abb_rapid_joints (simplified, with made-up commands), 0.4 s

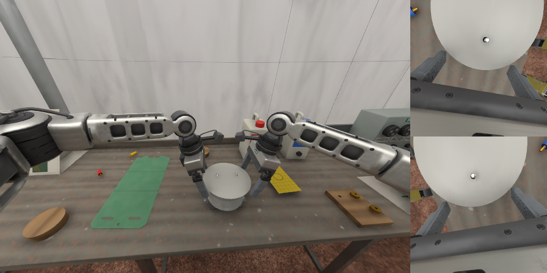R joints 80 38 -76 93 93 -86 -41, 477 -120 114, -2 27 -96, 100 8 0, 110. L joints 96 27 -97 93 101 -70 -21, 466 29 115, 2 -28 -96, -100 -8 0, 110. Torso joints 409. Base. Camera 131 6 459, 87 5 -48, 6 -100 0
T_ROB_R: MoveAbsJ [80.4,38.3,-76.0,92.5,93.2,-86.5,-41.1], v10, fine, tool0;
T_ROB_R: g_MoveTo 109.8;
T_ROB_L: MoveAbsJ [95.9,26.9,-97.3,92.7,100.9,-70.1,-21.5], v10, fine, tool0;
T_ROB_L: g_MoveTo 110.0;
Set_torso [409.0];
Set_base [0.0,0.0,0.0];

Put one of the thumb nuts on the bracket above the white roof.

T_ROB_R: MoveAbsJ [85.7,42.4,-74.5,93.6,97.2,-91.7,-37.7], v150, fine, tool0;
T_ROB_R: g_MoveTo 70.5;
T_ROB_L: MoveAbsJ [101.5,30.4,-94.3,96.5,104.4,-76.5,-17.1], v150, fine, tool0;
